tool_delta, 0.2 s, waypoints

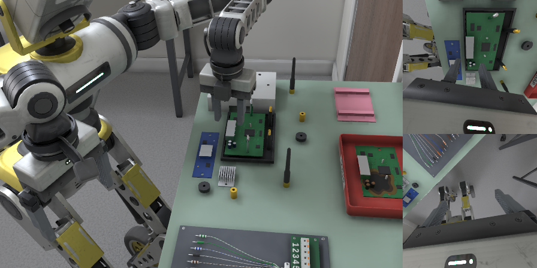R -223 512 440, 0 100 0, -56 0 -83, 110. L 17 639 785, 0 100 -1, 93 0 -36, 43. Base. Camera 725, -5 66 75, 100 7 0

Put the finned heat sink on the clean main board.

R500500500 L454512499500500548500 B500500500
